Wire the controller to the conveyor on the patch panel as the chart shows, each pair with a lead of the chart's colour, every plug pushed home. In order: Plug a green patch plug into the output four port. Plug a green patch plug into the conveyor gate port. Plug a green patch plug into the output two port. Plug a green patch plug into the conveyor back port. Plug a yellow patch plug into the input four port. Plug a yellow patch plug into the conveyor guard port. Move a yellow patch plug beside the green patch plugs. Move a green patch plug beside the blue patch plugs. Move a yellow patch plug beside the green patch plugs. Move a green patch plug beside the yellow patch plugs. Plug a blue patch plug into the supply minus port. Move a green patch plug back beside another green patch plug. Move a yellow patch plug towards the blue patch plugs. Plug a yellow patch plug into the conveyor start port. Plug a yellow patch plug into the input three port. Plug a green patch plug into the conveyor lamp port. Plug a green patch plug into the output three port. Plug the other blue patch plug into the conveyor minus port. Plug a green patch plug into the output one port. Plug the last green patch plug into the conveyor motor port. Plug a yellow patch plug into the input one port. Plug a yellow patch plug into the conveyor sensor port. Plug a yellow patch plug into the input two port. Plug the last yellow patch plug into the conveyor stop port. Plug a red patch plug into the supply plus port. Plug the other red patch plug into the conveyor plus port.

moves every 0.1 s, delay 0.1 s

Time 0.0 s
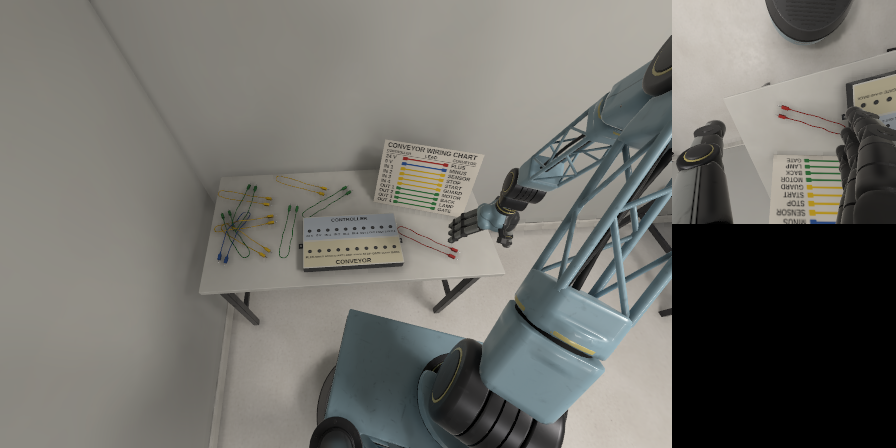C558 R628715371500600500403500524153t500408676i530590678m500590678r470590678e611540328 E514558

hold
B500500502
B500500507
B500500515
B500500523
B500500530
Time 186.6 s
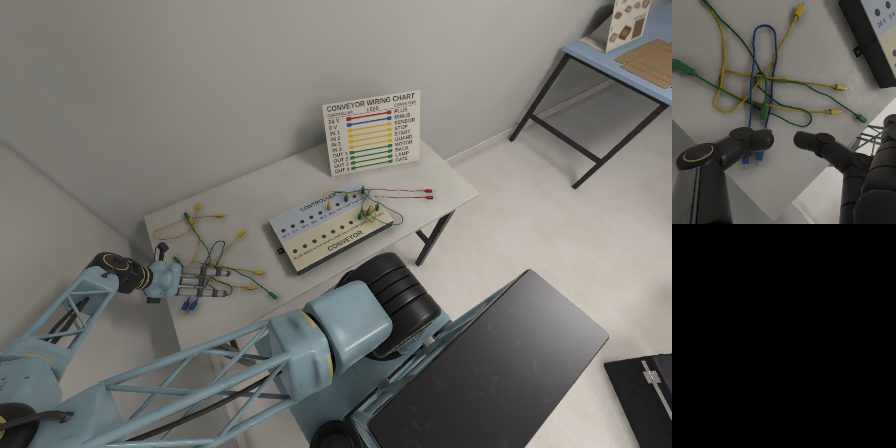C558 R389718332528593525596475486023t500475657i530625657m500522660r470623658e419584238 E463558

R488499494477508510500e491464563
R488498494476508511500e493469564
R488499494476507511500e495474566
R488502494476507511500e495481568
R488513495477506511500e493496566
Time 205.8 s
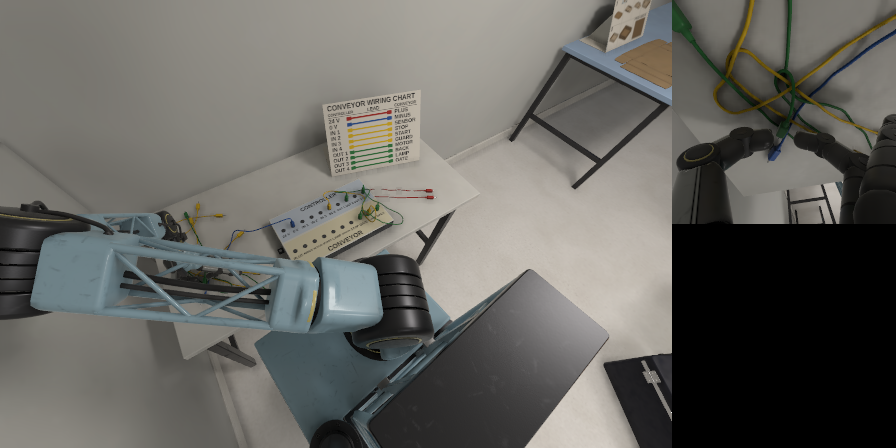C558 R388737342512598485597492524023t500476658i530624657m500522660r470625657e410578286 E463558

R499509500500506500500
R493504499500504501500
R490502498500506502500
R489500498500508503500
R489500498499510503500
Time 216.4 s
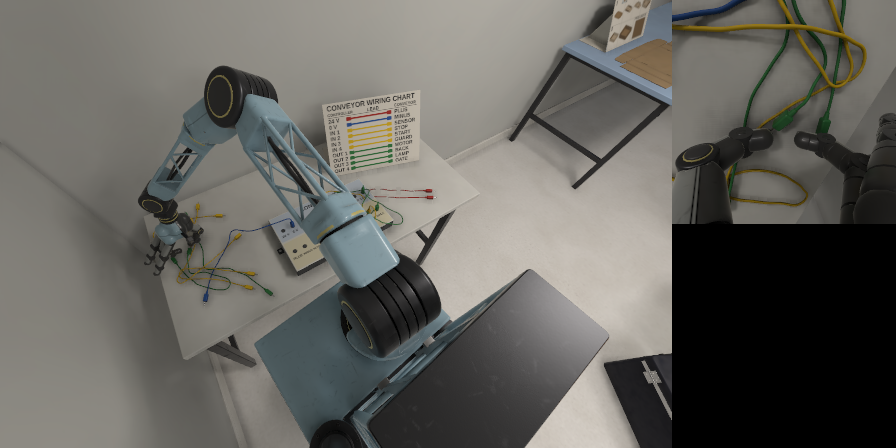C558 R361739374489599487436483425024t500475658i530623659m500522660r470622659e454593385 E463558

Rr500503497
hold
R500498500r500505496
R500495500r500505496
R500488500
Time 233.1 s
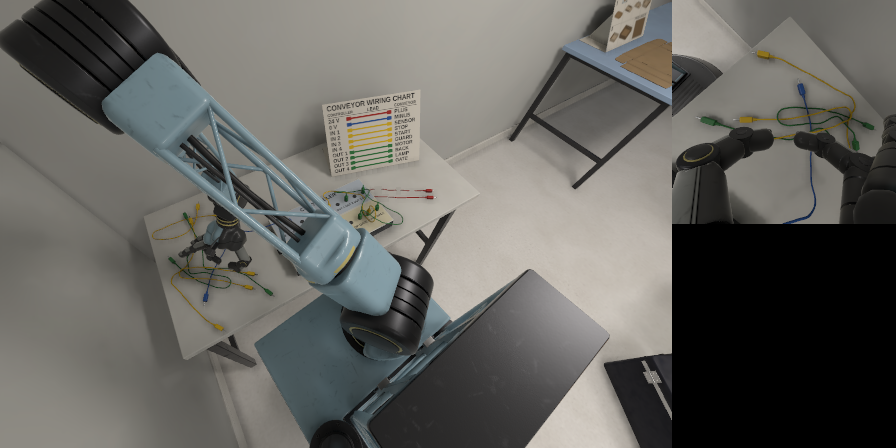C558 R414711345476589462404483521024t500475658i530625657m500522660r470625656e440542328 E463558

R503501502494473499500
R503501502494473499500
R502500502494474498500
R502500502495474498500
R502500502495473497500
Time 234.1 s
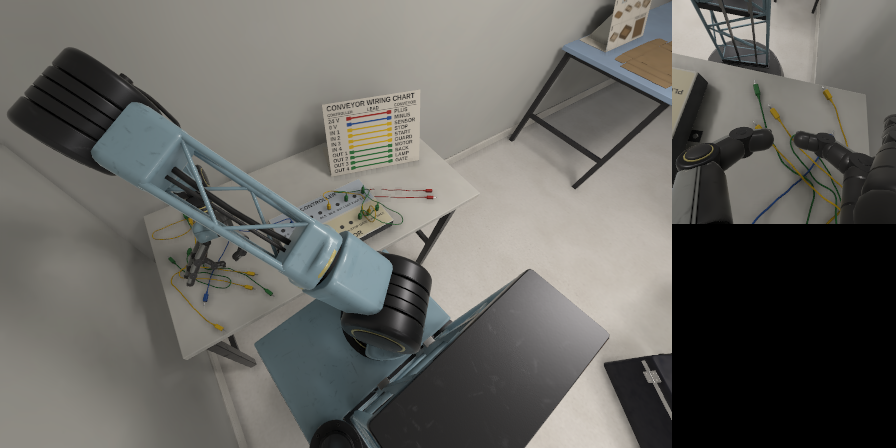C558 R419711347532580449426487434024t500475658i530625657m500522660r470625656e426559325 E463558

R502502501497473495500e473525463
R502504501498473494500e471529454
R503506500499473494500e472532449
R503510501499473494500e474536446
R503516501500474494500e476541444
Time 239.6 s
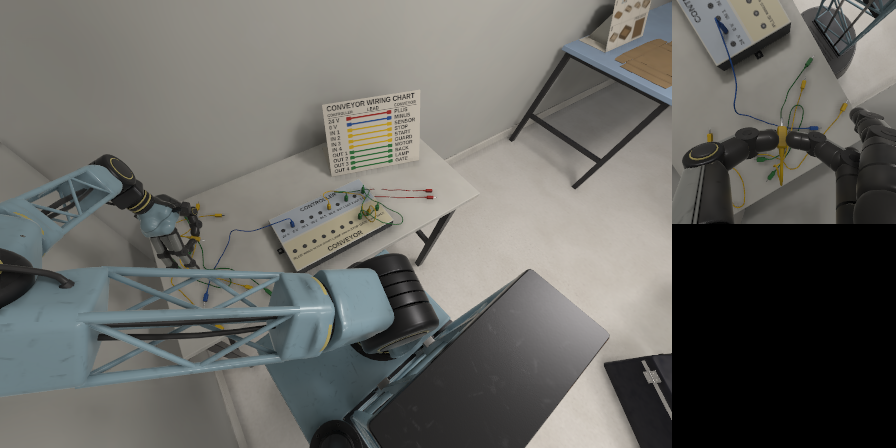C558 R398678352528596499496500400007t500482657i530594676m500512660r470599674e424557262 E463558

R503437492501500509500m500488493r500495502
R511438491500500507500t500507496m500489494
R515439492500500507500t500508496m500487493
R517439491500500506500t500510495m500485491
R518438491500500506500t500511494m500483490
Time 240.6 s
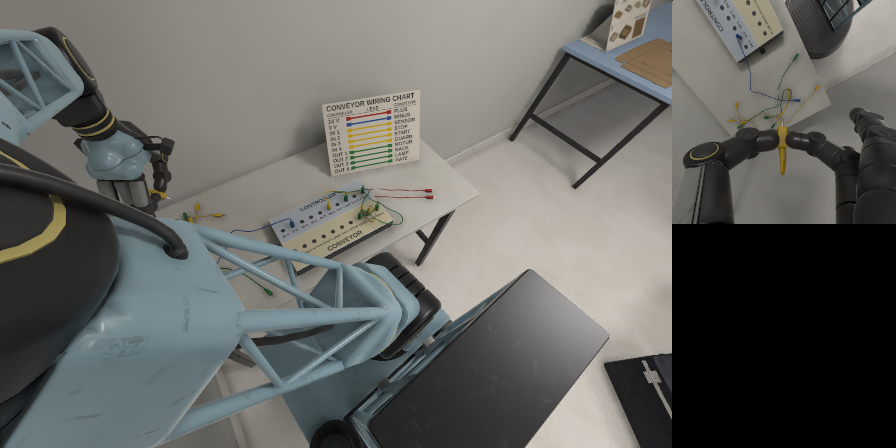C558 R409619345501600501496501400006t500482657i530594676m500512660r470595676e472517254 E463558

Re504498500
R499500499t500511494i500499500m500482490r500498501
Rt500508496i500497501m500487494r500496502
Rt500507496i500498501m500489495r500498501
Ri500500501
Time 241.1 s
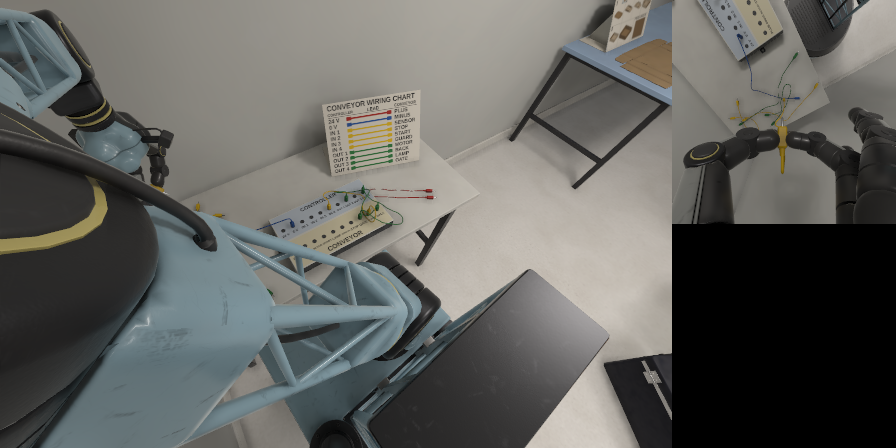C558 R409617345501600501496501400007t500482658i530592677m500512660r470592677e473516254 E463558

Rt500507496i500501500r500501499
hold
hold
hold
Ri500501499r500501500
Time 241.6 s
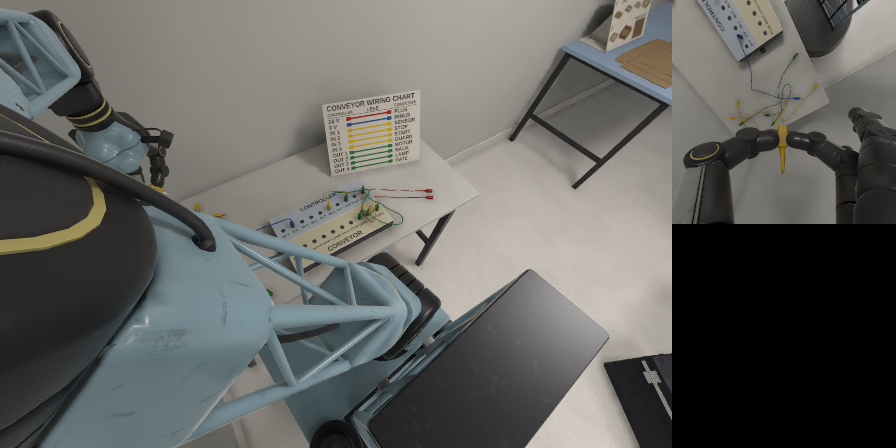C558 R409617345501600501496501400007t500482658i530593677m500512661r470593677e473516254 E463558

hold
hold
hold
hold
hold
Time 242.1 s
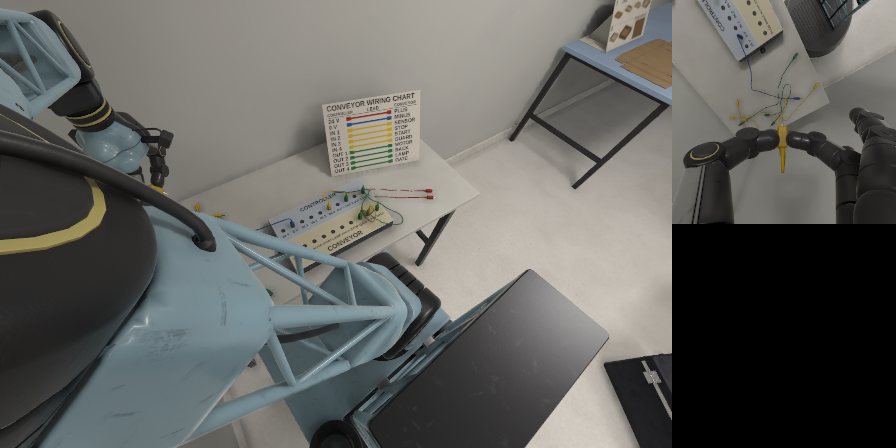C558 R409617345501600501496501400007t500482658i530594676m500512661r470594677e473516254 E463558

hold
hold
hold
R500493500
R500485500499499499500
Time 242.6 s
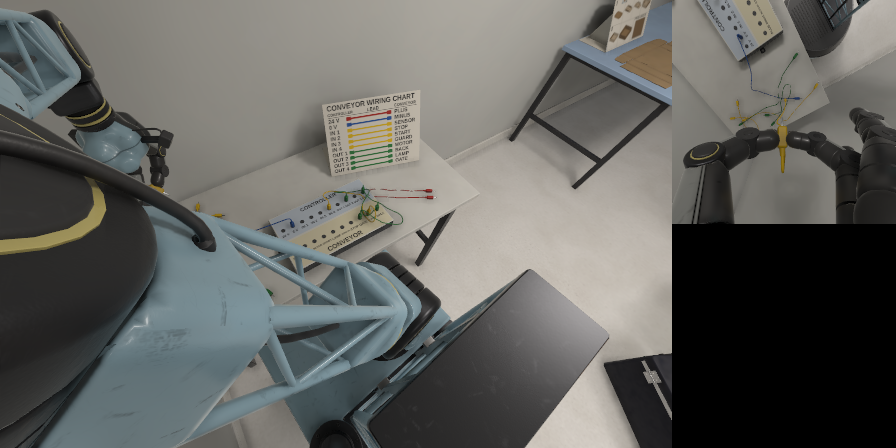C558 R409616345501600501496501400007t500482658i530594676m500512661r470594677e473516253 E463558

R501477501499497499500e495505492
R502472502500497498500e485514482
R501468500500497498500i500501500m500488493e480518479
R501469500500497498500t500509495m500485492r500501500e480518483
R502474503500497499500t500511494m500483490e488511491
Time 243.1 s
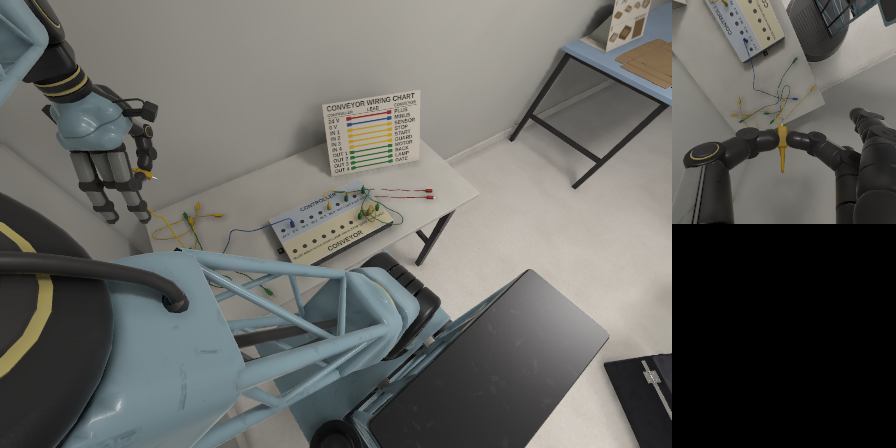C558 R410602345503600500502500400007t500482658i530595676m500512661r470594677e467522246 E463558

R501482503t500512493m500481488
R501490501499499500500i500499500m500482489r500499500
Rt500508496i500497501m500488494r500498501
Rt500507496i500498501m500489494r500498500
Rr500499500
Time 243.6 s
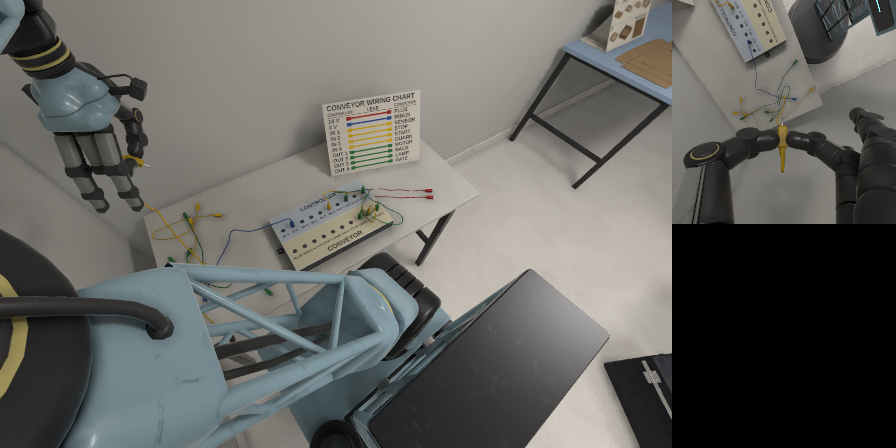C558 R410596346503600500504500400007t500482658i530593677m500512660r470593677e467522246 E463558

Ri500501500m500489494
hold
hold
Rr500501499
hold
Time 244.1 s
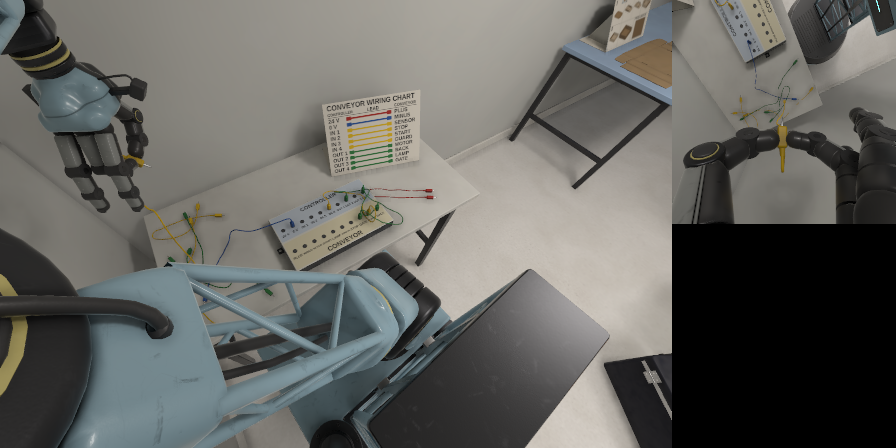C558 R410597346503600500504500400007t500482658i530594677m500512661r470593677e467522246 E463558

hold
hold
hold
R502500506
R504500513
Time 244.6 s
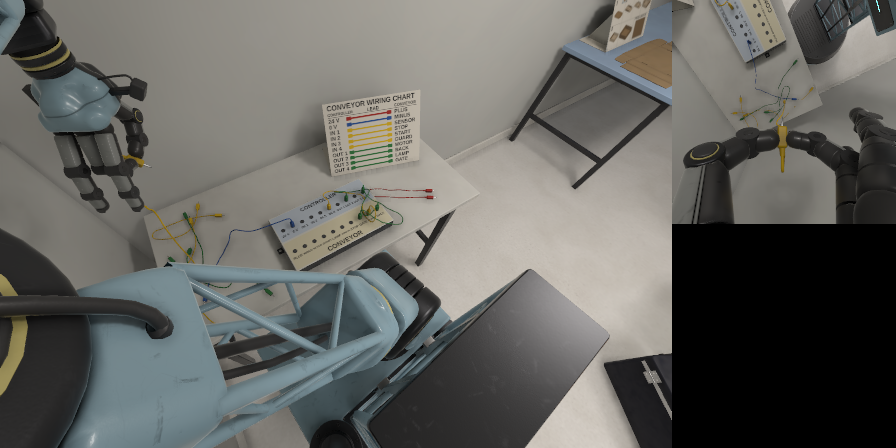C558 R410597346503600500504500400007t500482658i530594677m500512661r470594676e466522247 E463558

R506500522
R507499528
R508499536
R510500542
R512500548
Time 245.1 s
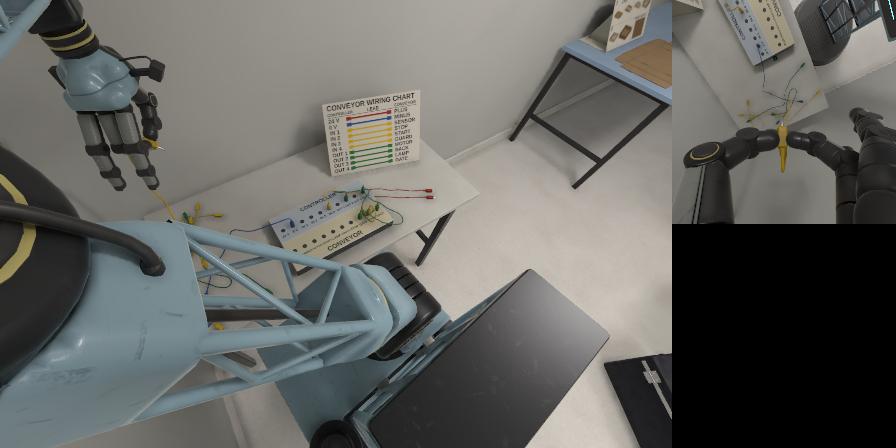C558 R414597362504600499504499400007t500482658i530594677m500512661r470594676e462521258 E463558

R513500550501499500500i500501500m500487493r500501500
R513500551m500488494e476509534
R512500551t500509495m500486492e472514534
R512500551501500500500t500511494m500483490
R513500552t500510494i500499500m500484491r500499501
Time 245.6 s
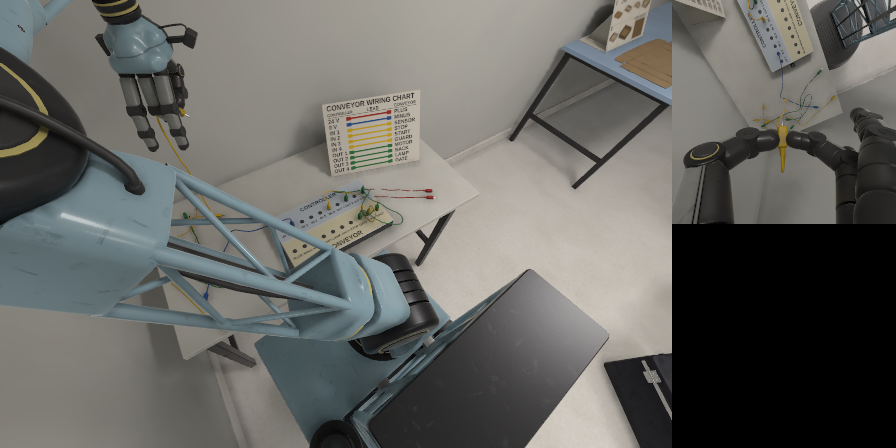C558 R420597388504600499505499400007t500482658i530595677m500512660r470595676e451525278 E463558

R514500552m500483490
R513500552501499500500t500512493m500481489
R511500551t500514491m500478486
R512500549m500477485
R512500546
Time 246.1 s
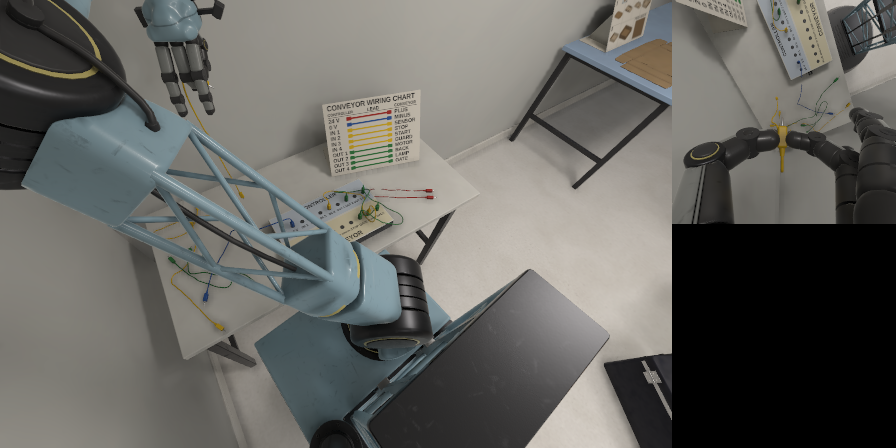C558 R426597415505600500506499400006t500483658i530594677m500512660r470594677e445530302 E463558

R510500539501499500500m500478486
R508500533
R506507525
R505516518t500513492m500480488
R502528510501499500500
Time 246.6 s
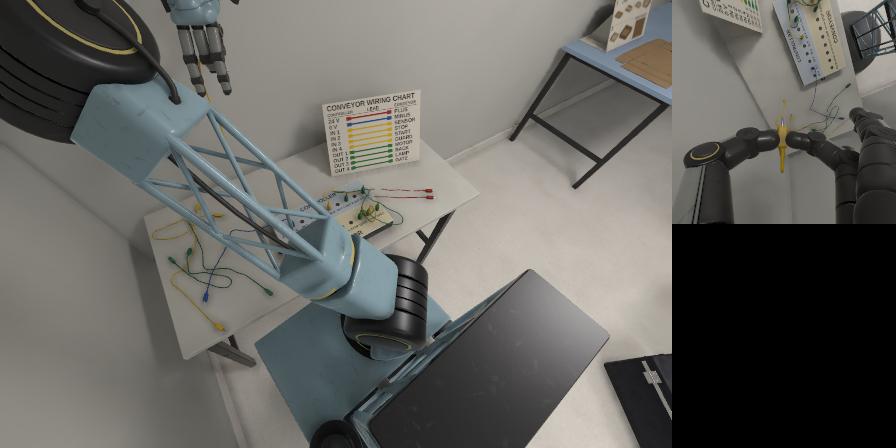C558 R430600431505600500507499400006t500483658i530594677m500512660r470594677e443535317 E463558

R501537504501499499500t500510494i500498501m500485491r500498501
R504549497t500509495m500486493
R507559492500500499500t500510494i500499500m500484491r500499500
R513563486500499499500t500512493i500501499m500482489r500501499
R518564481501499498500t500513492m500479487
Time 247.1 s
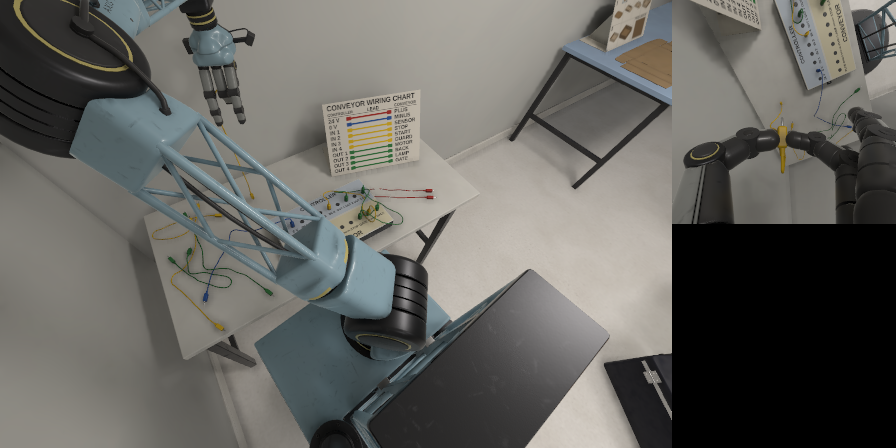C558 R433627429507600500508499400007t500483658i530593677m500512660r470592677e437541315 E463558

R524563475t500515491m500477486r500502499
R528564471
R530564469500499498500m500478486
R531564469
R530564468501499498500
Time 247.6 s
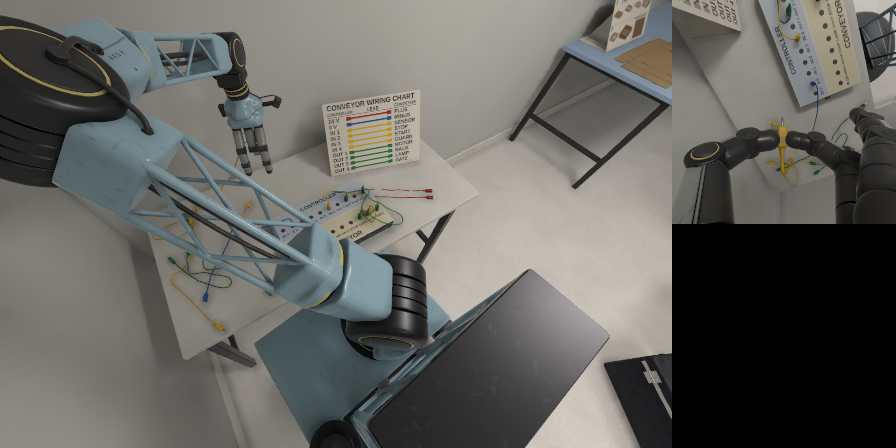C558 R447661415509600500510499401006t500483658i530594676m500512660r470594676e432544309 E463558

R531563469501500498500
R531563469500500498500
R530563469500500498500
R530557468500499498500
R531547467
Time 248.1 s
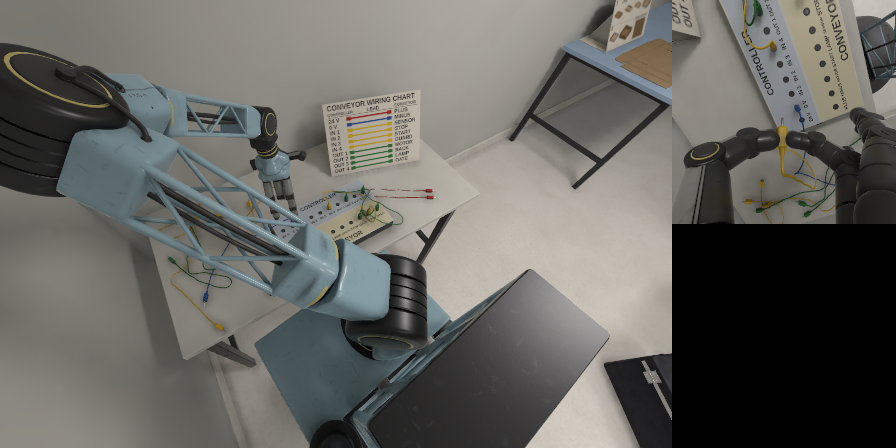C558 R464694399512599501511500401006t500483658i530594676m500512660r470594676e428551313 E463558

R531535468500500499500
R531526469500500499500
R527514472
R523505476
R517500482e505493499
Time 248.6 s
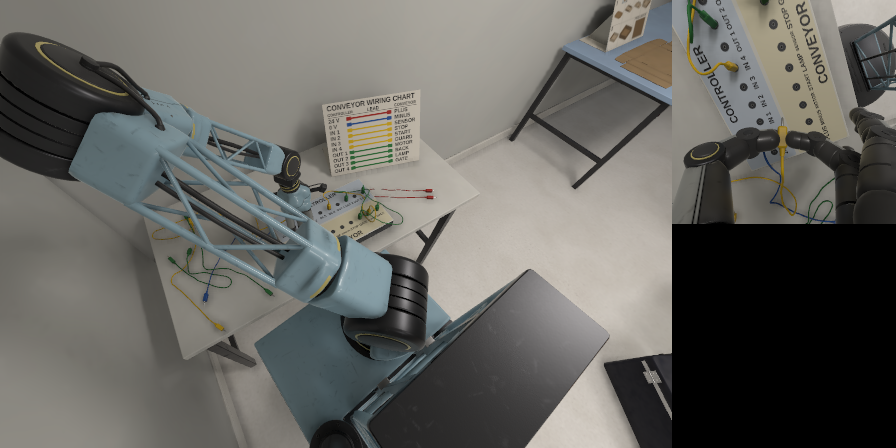C558 R478705384513599502511500401006t500483658i530594676m500512660r470594676e431549318 E463558

R512500487t500512493m500481489r500499500e502496498
R507500493t500509495i500497501m500487493r500497501e501498499
Rt500507496i500498501m500490495r500498501e500499500
R501500500i500499501r500500501
Ri500501500r500501500
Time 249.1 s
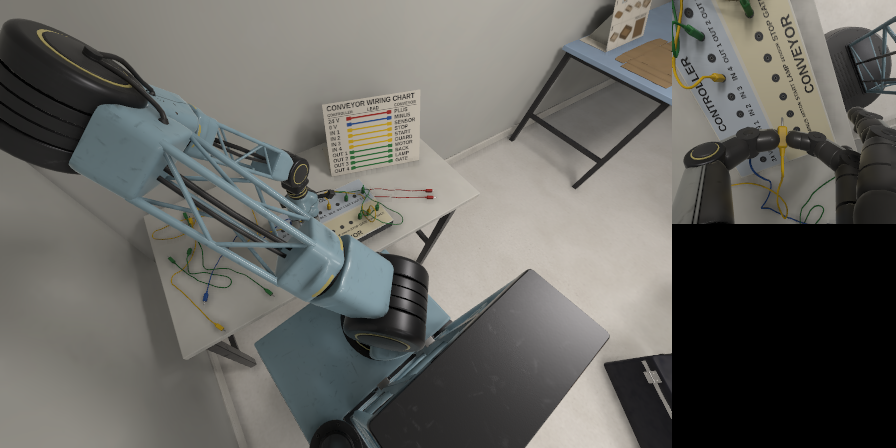C558 R482705380513599501511500401007t500483658i530592677m500513661r470592677e432547318 E463558

hold
hold
R504499501499500505500
R507498501499500511500
R512497501498500517500i500501499m500488494r500501499e537480543
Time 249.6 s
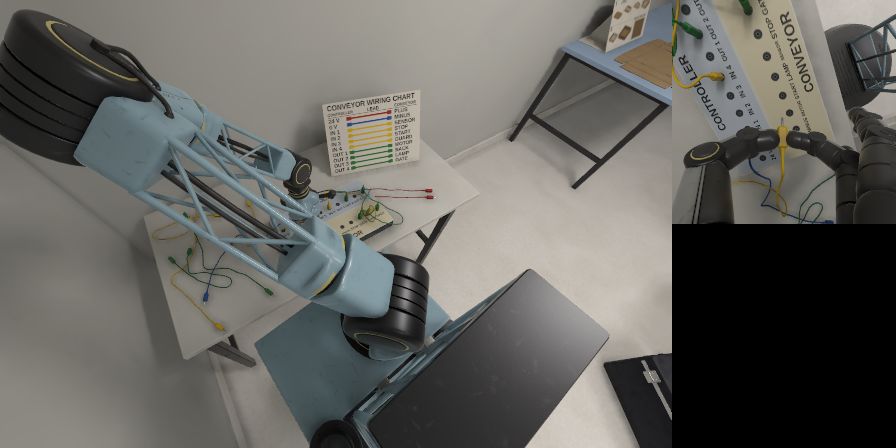C558 R483705381507600501511500401007t500483658i530593677m500513661r470593677e438543324 E463558

R514497501497500520500t500509495m500485492e529492545
R513499501497500523500t500510494m500483491e521507549
R514502502498500524500t500512493i500501500m500481489r500501500e516521556
R514504503498500526500t500514491m500478486e515533563
R513506503497499526500m500477486e516544570
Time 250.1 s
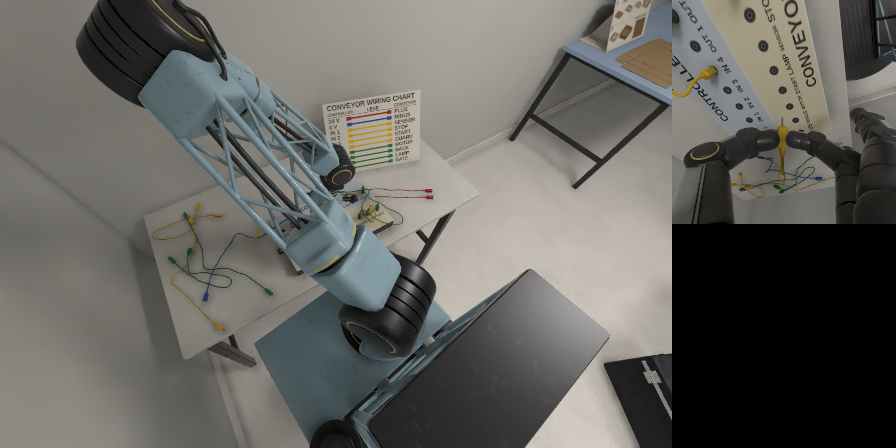C558 R488706381468595496511500401006t500483658i530595676m500512660r470595676e448549350 E463558

R512510502497499526500e519552572
R510514502498500524500m500478486e521559568
R508518501498501522500e525560562
R506521500498500518500e529552553
R504526500499500512500e525543540
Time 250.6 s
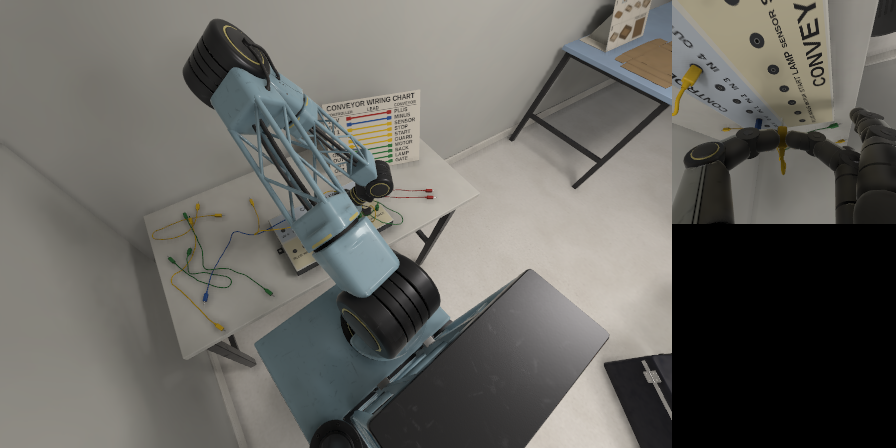C558 R492713382435576493512500401006t500483658i530595676m500512660r470595676e458576381 E463558

R502525500e514532524
R500515499
hold
R501500499500500500500m500479487
Rt500511493i500498501m500484491r500498501
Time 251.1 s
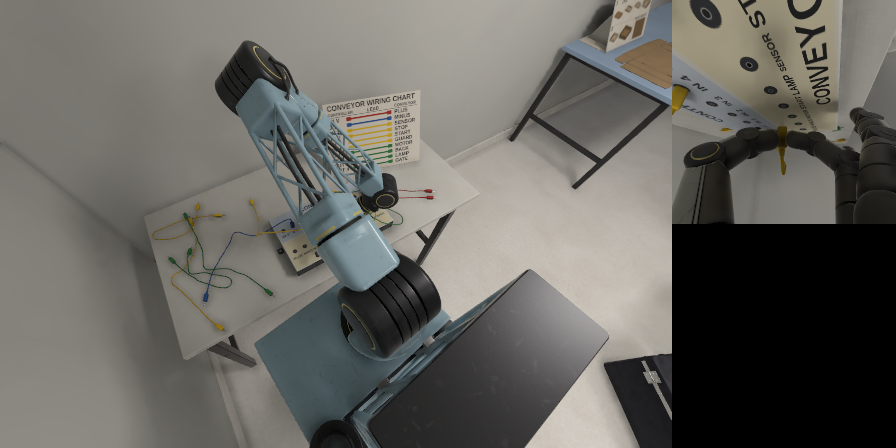C558 R493720382432573492512501401006t500483658i530595676m500512660r470594676e461584387 E463558

R500500500t500507496i500497501m500490495r500497501
Ri500498501r500498501
R500501500i500500499r500500499
R500503500i500501499
R500505500
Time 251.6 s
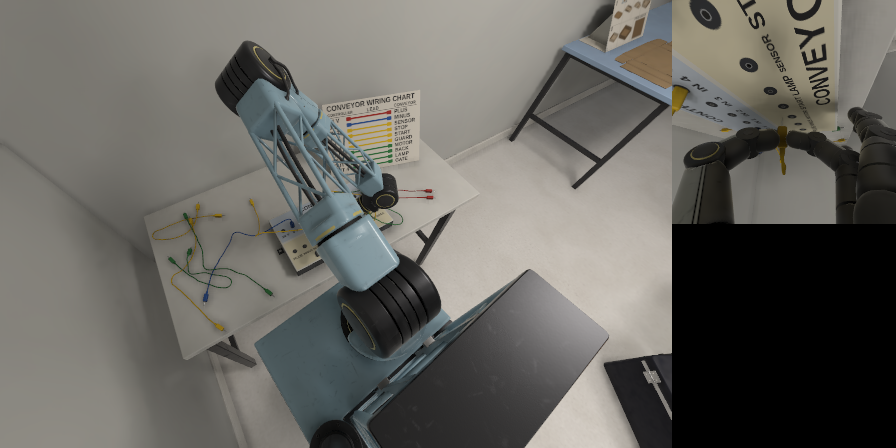C558 R493720382432573492512500401007t500483658i530593677m500513661r470592677e462585387 E463558

R500506500
R499506499
R499506499
R500505500
R501505500
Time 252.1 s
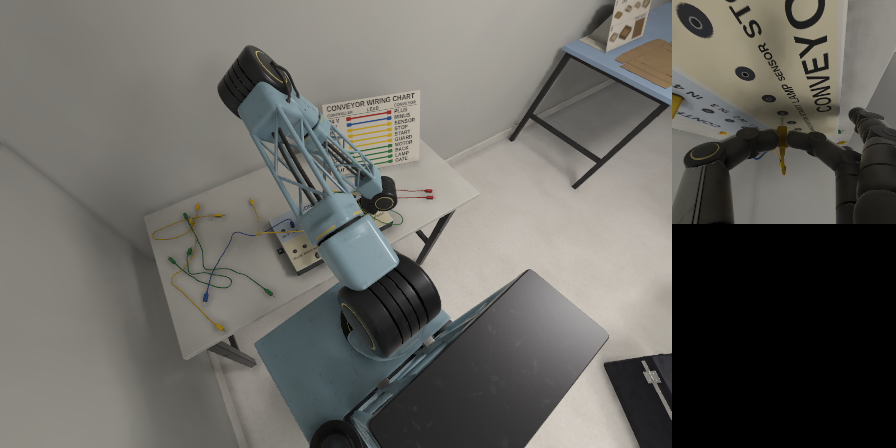C558 R493723382432573492512500401007t500483658i530593676m500513661r470593676e462587389 E463558

R500504500
R500503500
R500502500
R500502500
R500503500
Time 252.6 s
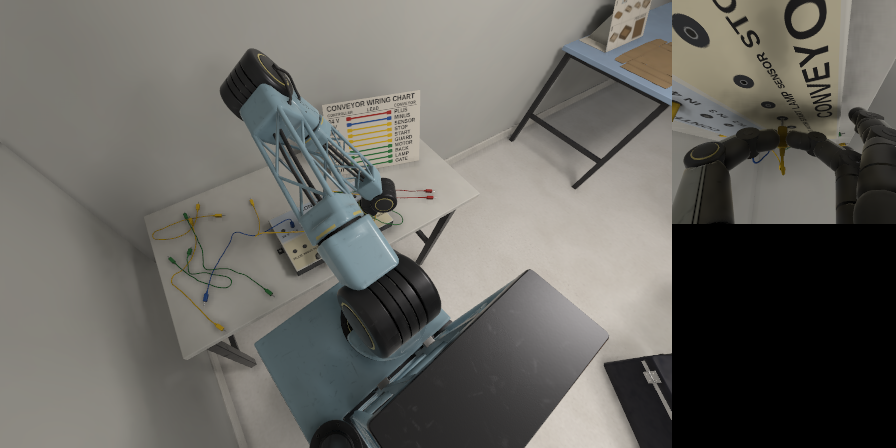C558 R493725382432573492512500401007t500483658i530593676m500513661r470593676e462589389 E463558

R500503501
R499503501i500501500m500488494r500501500
R499504501t500509495m500486492
R499504501t500510494i500501500m500483491r500501500
Rt500512493m500481489
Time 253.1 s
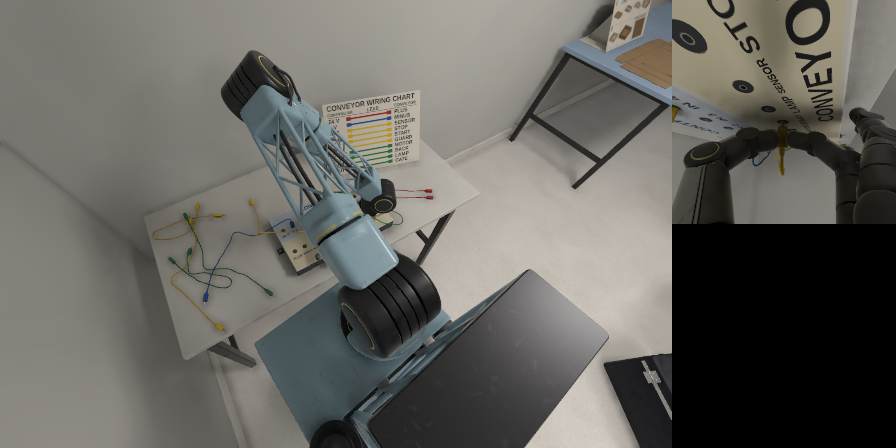C558 R493726382432573492512500401007t500483657i530594676m500512660r470594676e462590390 E463558

R500500500t500514492m500478487
hold
hold
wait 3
R499502500t500511493i500498501m500482490r500498501
R499505501t500507495i500496502m500488494r500496502
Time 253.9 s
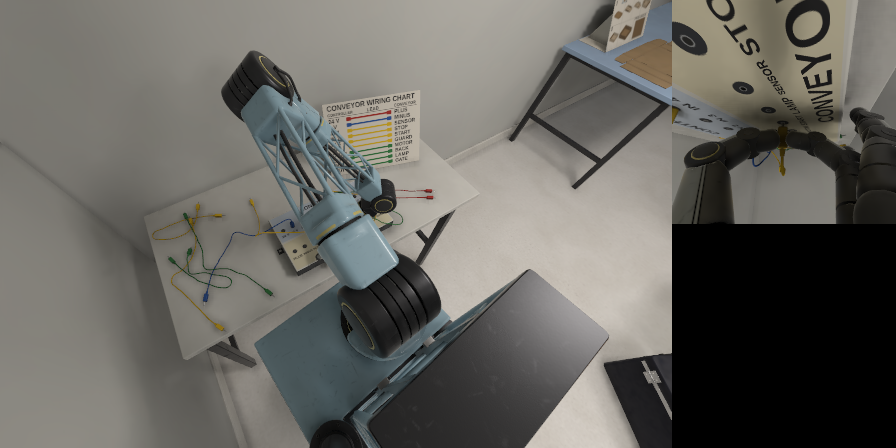C558 R493726382432573492512500401006t500483657i530594676m500512660r470594676e462590390 E463558

R499508501t500507496i500498501r500498501
R499510501t500509495i500501500m500486493r500501500
R498511501t500510495m500483492
R498510501t500511494m500481490
Rt500512494m500479489
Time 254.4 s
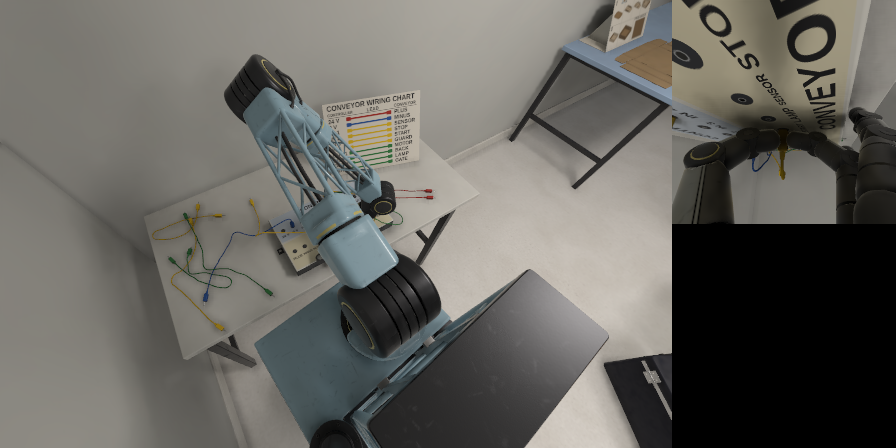C558 R493729382432572492512500401007t500483656i530594677m500513660r470594677e463593391 E463558

Rt500513493m500477487
Rm500476486
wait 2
R498502500t500507497m500487494
R498499500t500501500m500499500
Rt500499500m500501500
hold
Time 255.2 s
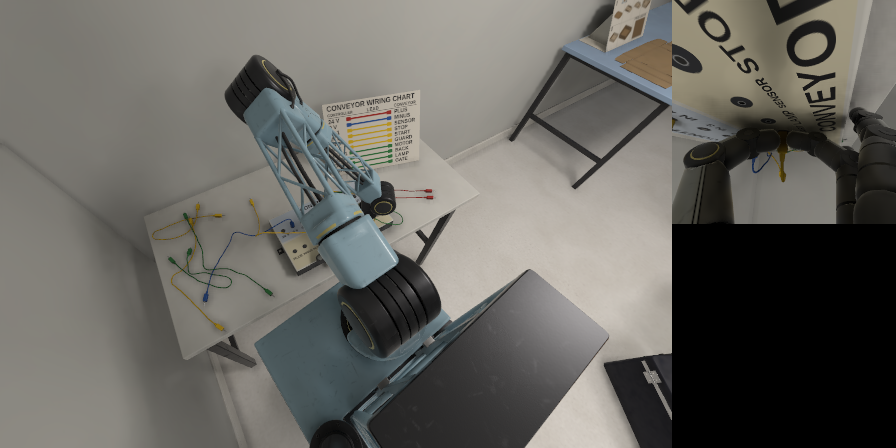C558 R493729382432573492512500401008t500483657i530594677m500514660r470594677e463592391 E463558

R498500500t500499500
R498500500t500498500m500501500
Rt500494501i500502499m500504500r500502499
Rt500493501i500516491m500507500r500516492
Ri500517491r500520489
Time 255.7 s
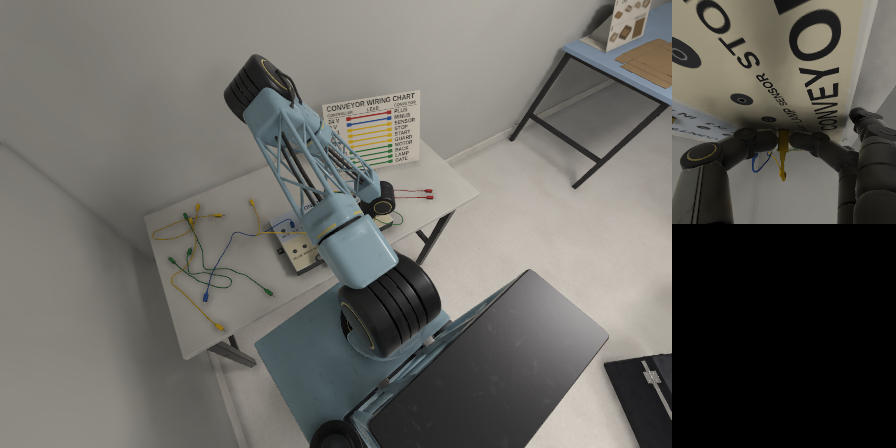C558 R492729382432573492512500401017t500478657i530598675m500518660r470598675e463592391 E463558

R501498500t500499501i500517490m500502500r500519488
R506488500t500499501i500516489m500502500r500514490
R510475502i500513490m500501500r500512491
R511459506500501500500i500510492e505465490
R506449511500504499500r500504496e500454480
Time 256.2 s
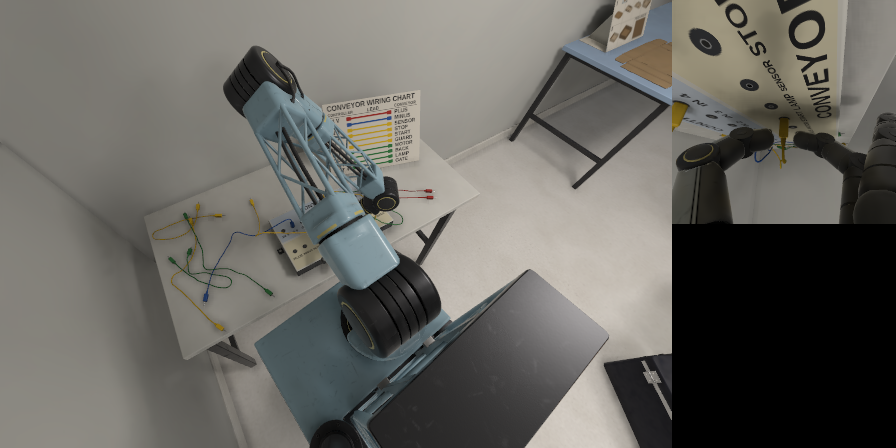C558 R495719383432573493511501401024t500475658i530622660m500522660r470623659e464584389 E463558

R488452516499510498500i500503497r500502498e488448467
R468463521499516496500r500503497e476449454
R454478523498520495500r500505496e467457448
R449489523498522495500i500503497e465466446
R449497522498524494500r500503497e466473445
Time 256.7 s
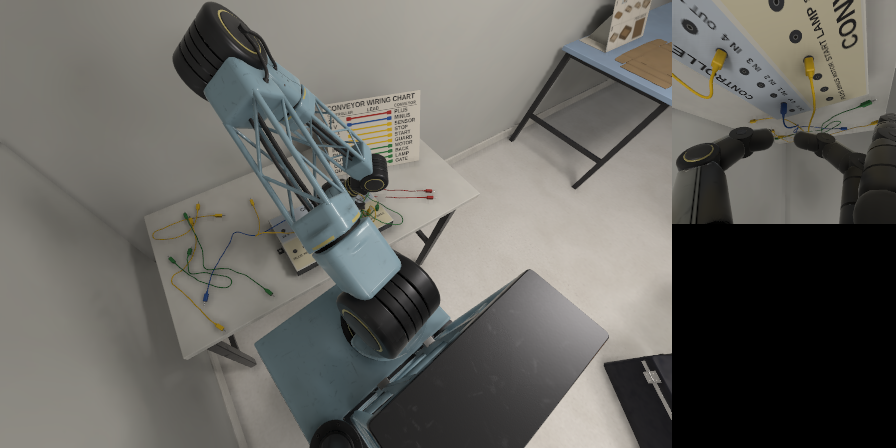C558 R480703394437577509483498402024t500475658i530622660m500522660r470624657e452560366 E463558

R449499522498524494500r500500499e468477444
R448500522497524495500e472479445
R449500523497525495500e477482447
R450500523496525495500r500501500e482483451
R450500523496525495500e486486458
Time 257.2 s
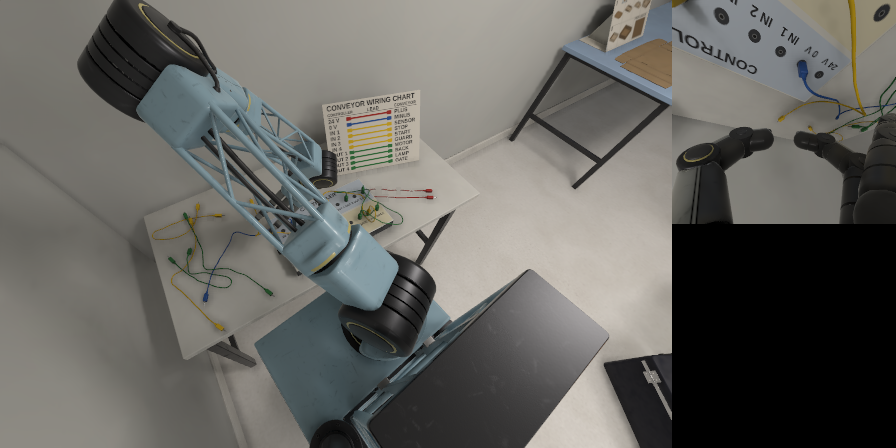C558 R454703406453584527443495418024t500475658i530622659m500522660r470625656e440550340 E463558

R450500524495525495500e492488466
R451501524495525496500
R453503523495524497500
R454508523495523497500
R457518523495522498500
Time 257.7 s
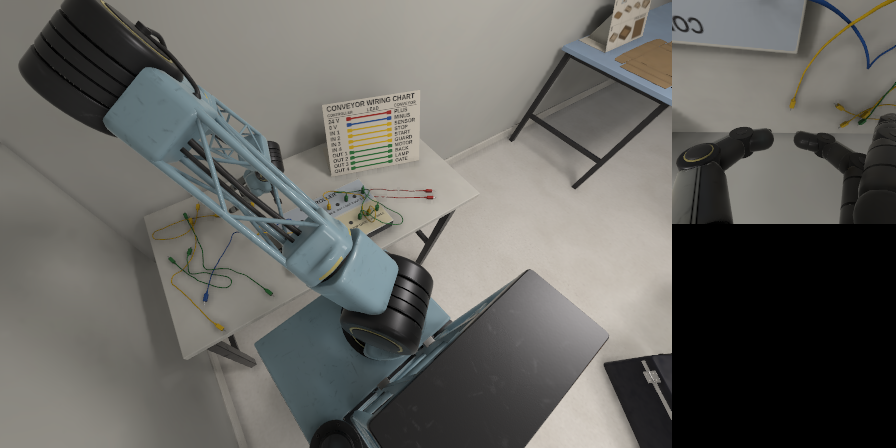C558 R430705418472589535413492451024t500475658i530622659m500522660r470625657e439546332 E463558

R459528522495520498500e503516530
R468541518496514499500e490531529
R478551513498509500500e477545521
R489550506
R495540502500501501500
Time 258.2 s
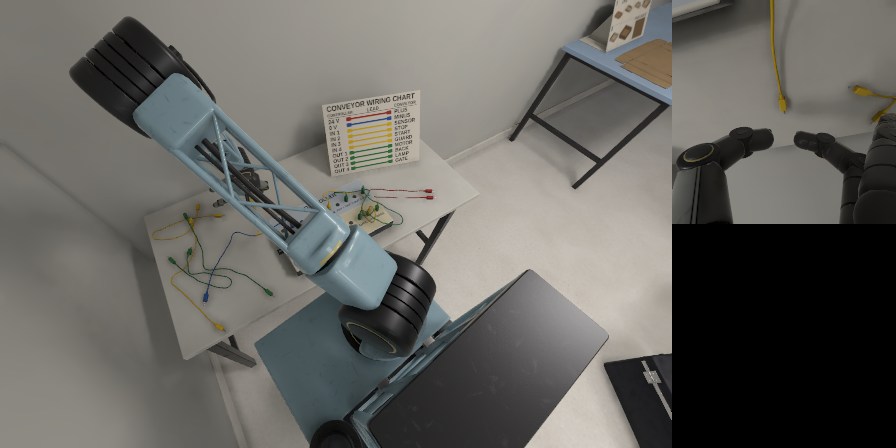C558 R415726426482592535404492473024t500475658i530622659m500522660r470625657e434562344 E463558

R499523500
hold
hold
hold
hold
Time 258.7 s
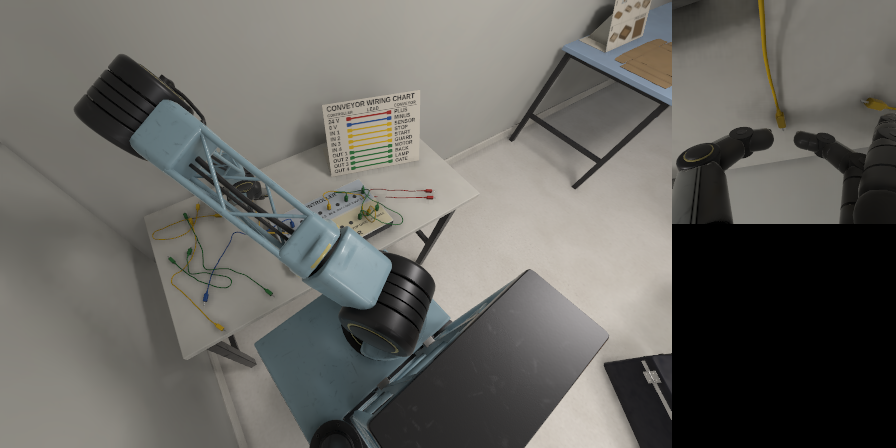C558 R415732426481592535404491472024t500475658i530622659m500522660r470625657e429568343 E463558

hold
R501503499503498501500
R501506500507496502500e468528466
R499507500511494503500e463537459
R500506502512494504500e466540460
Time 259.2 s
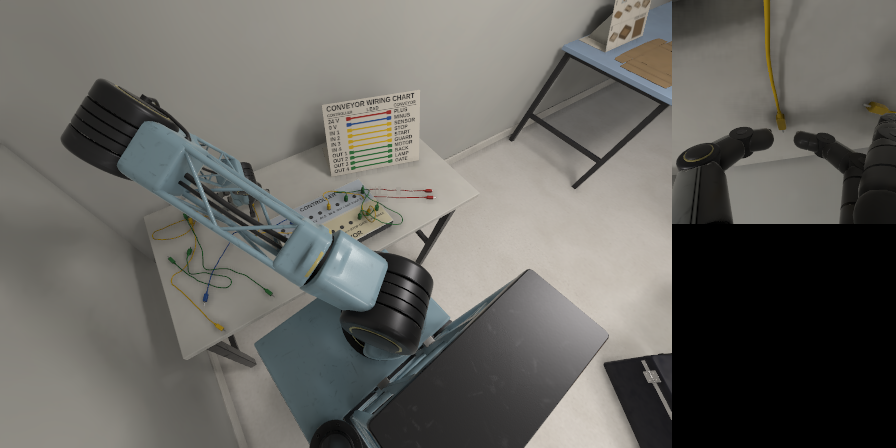C558 R415734427477588541406491467024t500475658i530622659m500522660r470625657e420577334 E463558

R502505503512494504500e468546460
R501506502512494504500
R500506501512494505500
R502507502512494505500
R502506502510495505500
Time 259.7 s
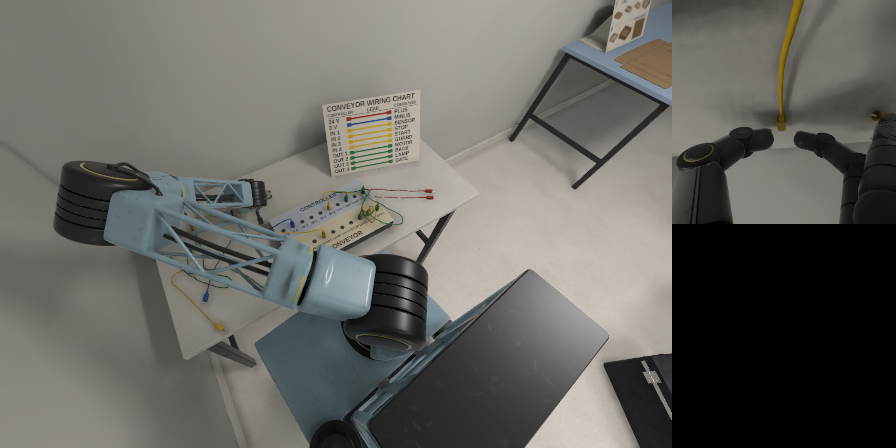C558 R415736428465577554411491455024t500475658i530622659m500522660r470625657e407599317 E463558

R501507501
R500506500
R500506500501500500500
R501506499
R501506499
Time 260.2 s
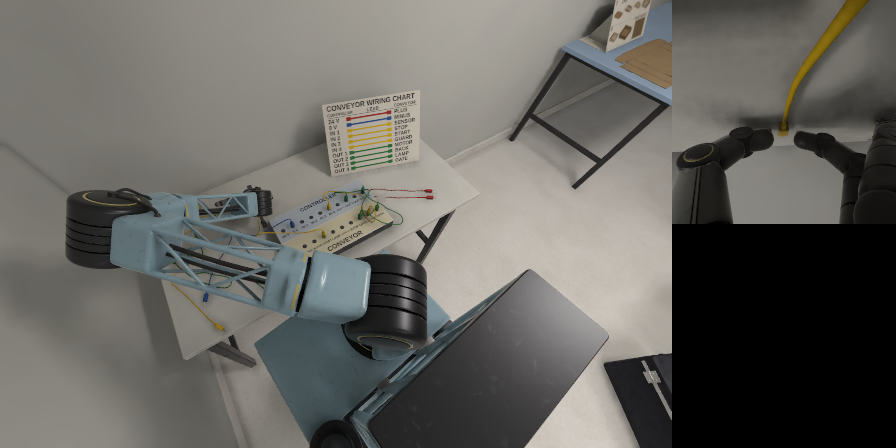C558 R415739428462573557412491453024t500475658i530622659m500522660r470625657e405607315 E463558

R501505500i500502498
R500505500i500502498
R500505499i500502498
R500500500500500500500i500502498
R500500500501500499500i500502497
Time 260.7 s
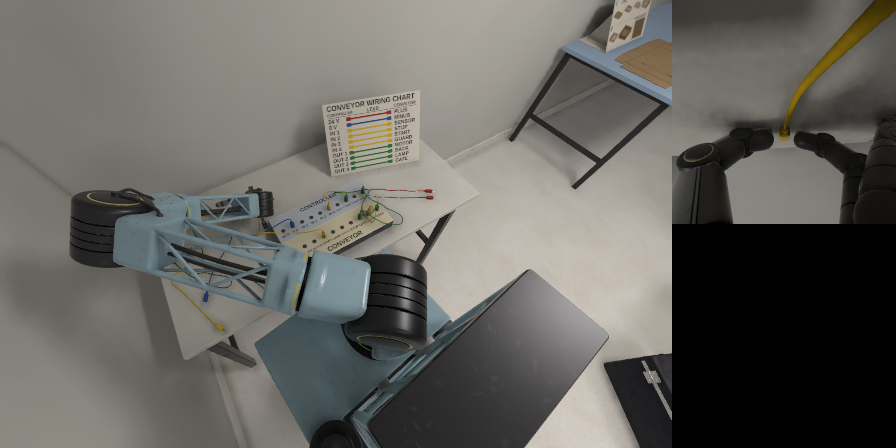C558 R415740428461573556412489454024t500475658i530624658m500522660r470625657e406607316 E463558

hold
Ri500503497
hold
R500501500
Rt500502500m500498500
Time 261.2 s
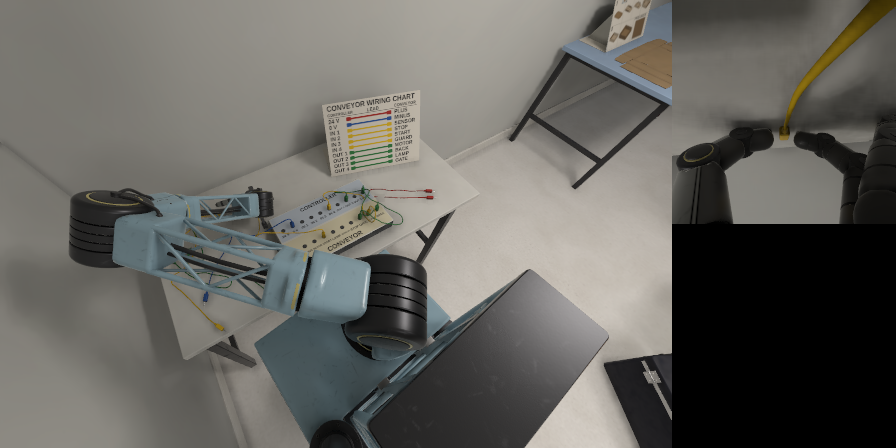C558 R415740428462573557412490454024t500475658i530623658m500522660r470625657e405607316 E463558

R499501499501499498500t500505500i500502498m500495500
R499502499501498497500i500501499m500495500
R500504499t500504500m500495500
R500507499t500504500m500495500
R500508499m500495500
Rt500503500m500495500
